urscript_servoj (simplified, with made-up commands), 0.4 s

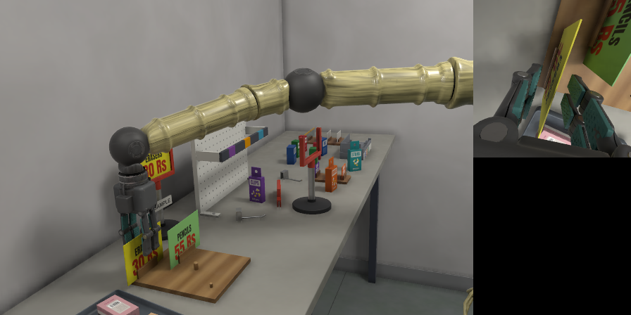R joints 92 -2 74 43 102 80 -31, 955 141 91, 0 0 -100, -97 25 0, 40. Torso joints 691. Base. Camera 547 1018 539, 18 -95 -26, -98 -18 -6
servoj([1.5984, -0.0409, 1.2997, 0.7530, 1.7873, 1.4039, -0.5457])
rq_move(164)
set_torso([0.691])
set_base([0.000, 0.000, 0.0000])

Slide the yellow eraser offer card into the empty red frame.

servoj([1.5906, -0.0419, 1.2974, 0.7491, 1.7843, 1.3968, -0.5476])
set_base([0.000, 0.000, -0.0001])
